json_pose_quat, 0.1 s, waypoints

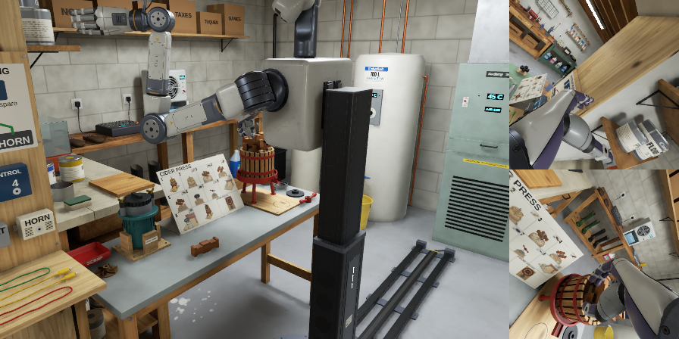R 557 -312 391, 0 -33 -95, 100 -2 1, 41, tips 15 19 124, 24 75 125, 7 74 126, -10 40 66, -21 39 60. L 547 418 881, 100 3 0, 3 -100 1, 96, tips 15 12 123, 21 -106 124, 4 -106 125, -13 -107 122, -28 -104 102. Base. Camera -623 1047 781, 61 -73 -30, -77 -64 0
{"right": {"position": [0.557, -0.312, 0.391], "rotation": [0.119, 0.705, 0.690, -0.114], "gripper": 0.041, "thumb": [0.015, 0.019, 0.124], "index": [0.024, 0.075, 0.125], "middle": [0.007, 0.074, 0.126], "ring": [-0.010, 0.040, 0.066], "little": [-0.021, 0.039, 0.060]}, "left": {"position": [0.547, 0.418, 0.881], "rotation": [0.005, -0.708, -0.013, -0.706], "gripper": 0.096, "thumb": [0.015, 0.012, 0.123], "index": [0.021, -0.106, 0.124], "middle": [0.004, -0.106, 0.125], "ring": [-0.013, -0.107, 0.122], "little": [-0.028, -0.104, 0.102]}, "base": [0.000, 0.000, 0.000]}

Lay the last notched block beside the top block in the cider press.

{"right": {"position": [0.537, -0.257, 0.365], "rotation": [0.086, 0.715, 0.688, -0.087], "middle": [0.007, 0.075, 0.126], "little": [-0.021, 0.039, 0.059]}, "left": {"position": [0.547, 0.418, 0.882]}}
